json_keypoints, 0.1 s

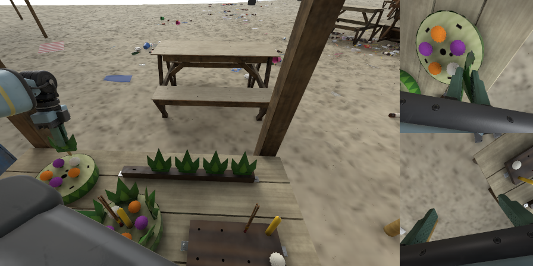R 325 -327 336, 0 0 -100, 0 100 0, 110. L 372 657 127, -25 -15 -96, 82 49 -29, 15. Base. Head 23 42. Camera 153 32 569, 68 29 -67, 39 -92 0
{"right": {"points": [324.6, -327.1, 455.9, 324.9, -392.0, 335.8, 324.8, -262.0, 336.0]}, "left": {"points": [403.0, 674.8, 241.5, 386.6, 665.5, 121.8, 358.3, 648.4, 132.0]}, "base": [0.0, 0.0, 0.000], "head": [0.396, 0.734]}

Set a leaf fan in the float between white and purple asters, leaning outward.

{"right": {"points": [324.8, -326.9, 455.6, 325.2, -391.8, 335.5, 325.1, -261.8, 335.7]}, "left": {"points": [402.6, 674.2, 238.7, 385.5, 664.9, 119.2, 359.4, 648.9, 128.5]}}
